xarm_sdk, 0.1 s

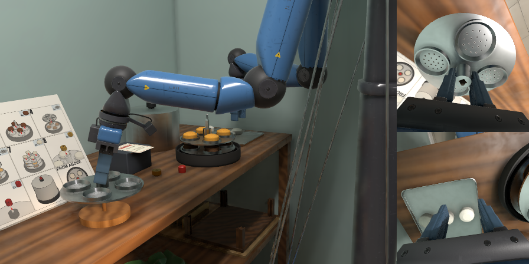R 340 -365 112, 0 0 -100, 26 97 0, 57. L 527 362 103, 26 11 -96, -41 91 0, 29. Base. Camera 55 1144 398, 28 -94 -22, -96 -28 -4
right.set_servo_cartesian([339.6, -365.4, 111.9, 179.8, -0.1, 164.9])
right.set_gripper_position(518)
left.set_servo_cartesian([527.2, 361.8, 103.0, 180.0, 16.2, -155.9])
left.set_gripper_position(266)
base.move(0.0, 0.0, 0.0)

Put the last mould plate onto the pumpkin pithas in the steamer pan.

right.set_servo_cartesian([339.5, -365.5, 111.9, 179.8, -0.1, 164.9])
left.set_servo_cartesian([527.9, 360.5, 141.7, 180.0, 16.2, -155.9])
left.set_gripper_position(4)
